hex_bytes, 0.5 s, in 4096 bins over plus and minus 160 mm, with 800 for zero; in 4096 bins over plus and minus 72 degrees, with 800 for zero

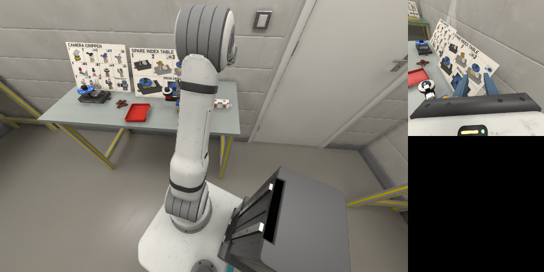R -41 328 786, -62 32 71, 65 -30 70, 35. Base. Head -62 52. Camera 632, 0 79 62, 100 0 0

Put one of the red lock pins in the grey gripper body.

65AA5863A6027A58D5AE3800800800800800
